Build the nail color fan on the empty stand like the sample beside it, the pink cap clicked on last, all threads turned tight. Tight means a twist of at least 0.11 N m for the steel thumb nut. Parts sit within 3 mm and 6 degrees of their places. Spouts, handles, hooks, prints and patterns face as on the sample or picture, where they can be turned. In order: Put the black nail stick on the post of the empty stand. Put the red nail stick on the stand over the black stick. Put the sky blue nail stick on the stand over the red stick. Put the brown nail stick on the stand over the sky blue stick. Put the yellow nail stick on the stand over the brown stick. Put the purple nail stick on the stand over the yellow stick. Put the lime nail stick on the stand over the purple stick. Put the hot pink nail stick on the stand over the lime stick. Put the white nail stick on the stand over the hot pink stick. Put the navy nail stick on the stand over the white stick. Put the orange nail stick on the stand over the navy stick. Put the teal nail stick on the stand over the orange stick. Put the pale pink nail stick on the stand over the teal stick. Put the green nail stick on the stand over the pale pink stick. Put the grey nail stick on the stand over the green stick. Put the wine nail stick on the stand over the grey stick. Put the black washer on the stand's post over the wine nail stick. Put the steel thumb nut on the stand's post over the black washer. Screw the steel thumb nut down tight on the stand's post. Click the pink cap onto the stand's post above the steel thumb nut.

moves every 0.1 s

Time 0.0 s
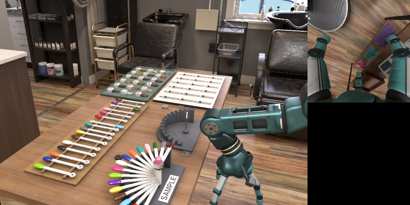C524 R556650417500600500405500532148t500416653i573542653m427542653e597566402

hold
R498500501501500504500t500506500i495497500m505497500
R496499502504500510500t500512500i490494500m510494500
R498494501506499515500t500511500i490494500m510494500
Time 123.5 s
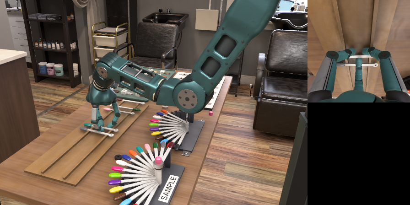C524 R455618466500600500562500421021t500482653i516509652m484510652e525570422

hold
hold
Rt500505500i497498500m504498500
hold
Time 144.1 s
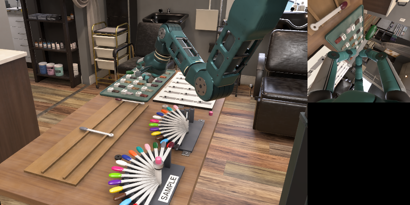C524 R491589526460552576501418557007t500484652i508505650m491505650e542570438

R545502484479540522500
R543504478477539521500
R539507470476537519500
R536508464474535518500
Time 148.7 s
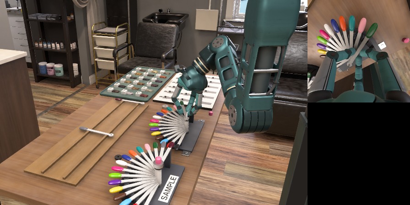C524 R527607471487599506599513506012t500481653i510506650m490506649e559579409

Rt500496500i506503501m494503502
Rt500497500i507504502m494504502
Ri506504502m494503502
R500499500t500499500i505503501m495503501
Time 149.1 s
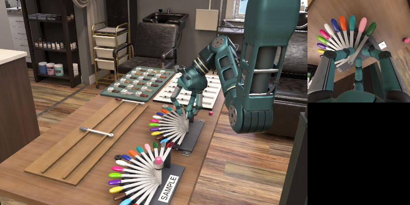C524 R527607471487599505599513506024t500478652i517510652m483510651e559579409

R500494500t500495500i507504501m493504501
R499486500
R492478499500497499500
R481474497500492499500
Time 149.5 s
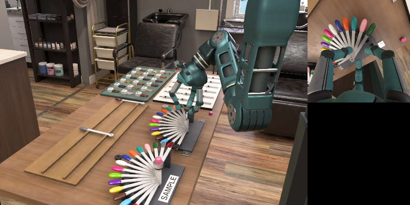C524 R526601471487599506599512508037t500473652i523513653m477513652e558578412

R463486494500484498500
R446502491500477497500
R438511490500474496500
R436513489500473497500
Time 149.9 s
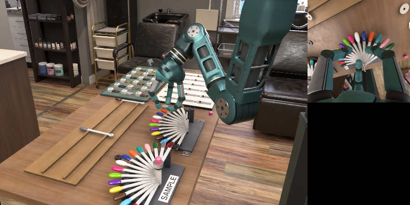C524 R506599467491600503593508536038t500473652i524514653m477514652e552577421

R437513489500473497500
R437513490501472497500
R437513490501472498500
R437513489500473498500
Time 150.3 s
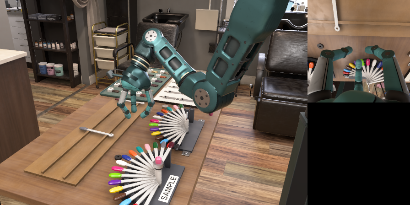C524 R480605463496600501572503570038t500473652i524514653m477514652e537572429

R438513490500474498500
R442512491501475498500
R455511492501480498500
R470510494500487499500
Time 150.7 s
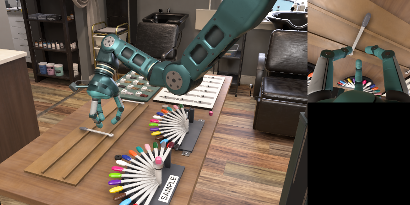C524 R457610458500600500544499590038t500473652i524514653m477514652e517561435

R485509498500494500500
R496508500500498501500
hold
R501503500
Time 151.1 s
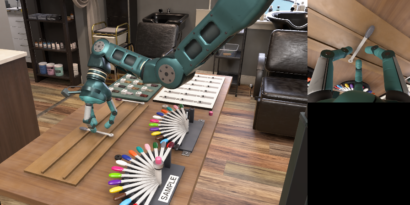C524 R453613458500600500538500592038t500473652i524514653m477514652e514558436

hold
R500501500
hold
hold
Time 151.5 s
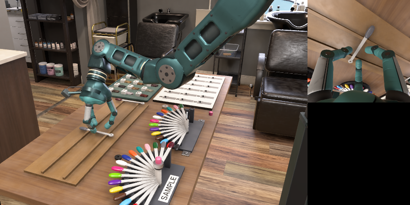C524 R453613458500600500539500592038t500473652i524514653m477514652e514559436

R501504500t500504500i495497500m504498500
R500509500t500510500i490495500m509495500
R500512500t500511500i489494500m510494500
R499510500t500503500i498499499m502499500
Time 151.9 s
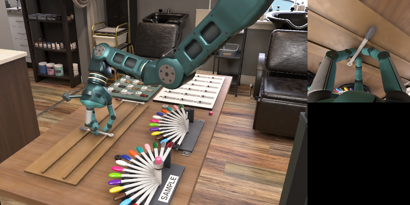C524 R453617458500600500539500592018t500483652i515508653m485509653e514559436

R500506500t500504498i494496497m506497497
R500503500t500502500i497498500m502499500
Rt500503501m503498501
Rt500498501i501501501m500500501
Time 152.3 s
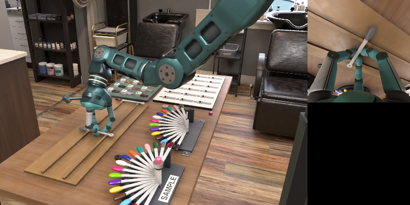C524 R453618458500600500539500592014t500484652i512507652m487508652e514559436

Rt500501499i497499498m503498498
Rt500505496i493496495m507496495
Rt500508496i491495494m509495494
Ri493496496m506496496
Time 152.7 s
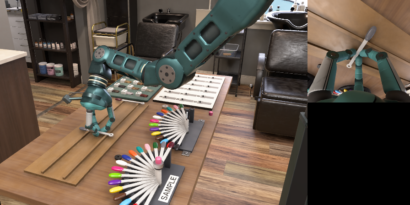C524 R453618458500600500539500592008t500484651i509505650m491505649e514559436

R500496500m504497498
R500489500t500508497i495497498m503498499
R509483502500504500500m503498499
R524480505499512501500i496497498m503497498
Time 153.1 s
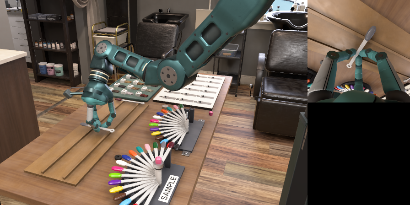C524 R455613458500600500543500590008t500484652i509505650m491505650e515560436

R541480507499520502500
R553480509499526502500
R560482511498529502500i496496498m503497499
R562483511498530502500i496496498m502497499
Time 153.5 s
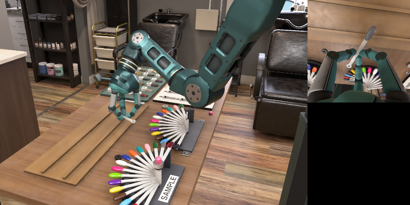C524 R477605463495600499573504568008t500484652i509505650m491505650e533570431

R561485511498530502500i496496498m503497499
R561487511499530502500i497496498m503496498
R561488511499531502500t500509496i497496497m503496498
R562489511498531502500i497496497m502496498
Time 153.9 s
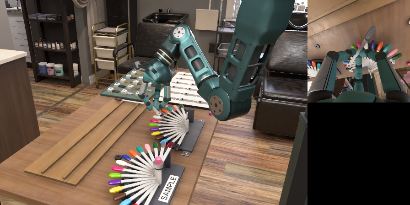C524 R503599467491600500595509531008t500484652i509505650m491505650e549576423

R561491511498530502500i497496498m502496498
R559493511498529501500i497495498m502496498
R550496510499525501500i497495498m502496498
R537500507499518500500i497495498m502496498
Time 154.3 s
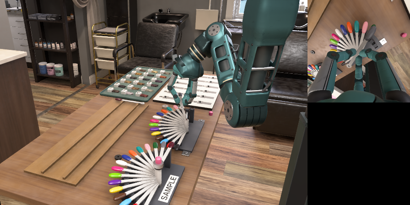C524 R524597471488599501599512496008t500484652i509505650m491505650e557578415

R522504504500511500500i497495497m502496498
R509507503i497495497m502496498
R502507501i497495498m501496499
R500504501500500499500i498495498m501496498
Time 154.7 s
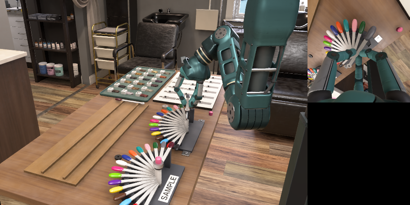C524 R529599472488599502598512486008t500484652i509505650m491505650e558578412

Rt500509495i498495498m501496498
Ri498495498m501495498
R500500500i498495498m501495499
Ri498495498m501495499
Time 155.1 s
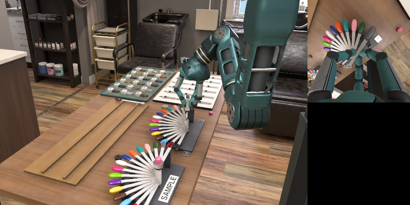C524 R529599473488599502598512486008t500484651i509505650m490506650e558578413

Ri498495498m501495499
R499502499i498495498m501495499
R499506498502502498500i498495498m501495499
R500507498t500509496i498495498m501495498
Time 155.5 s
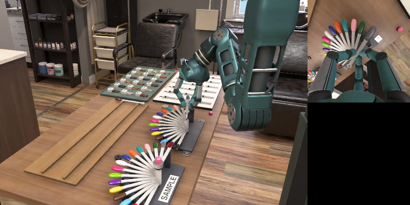C524 R529601472490599504598511485008t500484651i509505650m490506650e558578411

R500506499i498495498m501495498
R501504500i498495498m501495499
R500502501i498495498m500495499
R499501501i498494498m500495499
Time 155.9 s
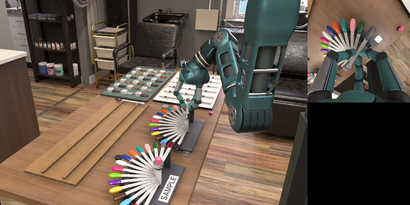C524 R529602472490599504598510485008t500484651i509505650m490505650e559579410

Ri498494498m500495499
Ri498494498m500495499
Ri498494498m500495499
Ri499494498m500495499
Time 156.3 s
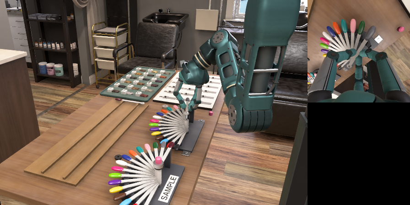C524 R529602472490599504598510485008t500484651i509505650m490506650e559579410

Ri499494498m500495499
Ri499494498m500495499
Ri499494498m500495498
R500500499i499494498m500495498
R500502499t500510495i499494498m500495499
R500506500i499494498m500495499
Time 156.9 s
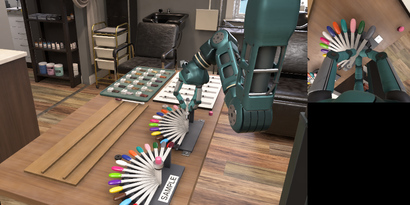C524 R529603472490599504598510485008t500484651i509505650m490506650e559579409

R500508500499501501500i499494498m500495499
R500509500t500509496i499494498m500495499
R500507500i499494498m500495499
R500504499i499494498m500495499
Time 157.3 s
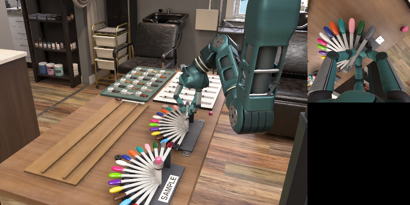C524 R529606472489599503598511484009t500484651i509505650m490506650e559579408

Ri499494498m500495499
Ri499494498m500495499
Ri499494498m500495499
R500500498t500505498i499497499m500497500
R499500494t500499500i500500501m501500500
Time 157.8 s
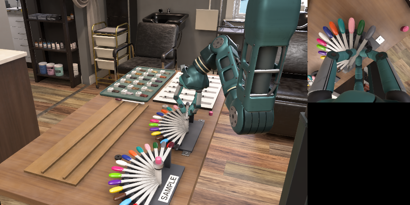C524 R529606472489599503598511484009t500484651i509505650m490506650e559579407

R499500493i501500500m499501500
Rt500499500i501501500m498501500
Rt500499499i502501499m497502500
R500500499t500498499i503502500m497502500
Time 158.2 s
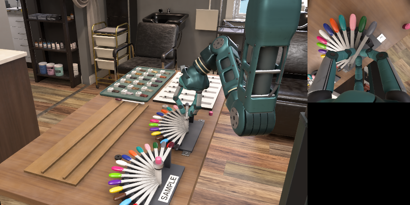C524 R529606470489599503598511484013t500482652i511506650m489507650e559579406

Rt500497499m496502500
Rt500498500i504502500
Rt500499501i505503501m496502501
R500498500t500496501i508504501m493504502
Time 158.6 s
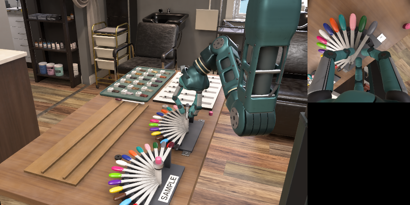C524 R529606470489599503598511484020t500479651i515509651m485509650e559579406

R500492500t500493501i509505502m491505502
R496486503
R484486515500498499500
R470491528500496498500i502501500
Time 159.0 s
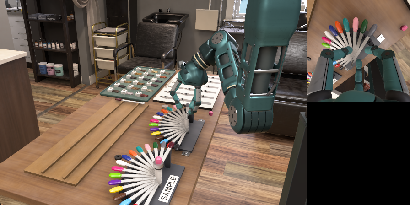C524 R526602472490599503598511485038t500472652i523513652m477514652e558578411

R457497539499494497500
R450501545499493497500
R447504547500493497500
R447507546500493498500
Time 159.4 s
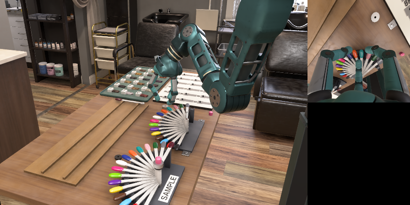C524 R507602490494600501600506494039t500472652i524514652m476514652e549573432

R448509546500493498500
R450510545500493498500
R455510540501494498500
R461511536501495499500
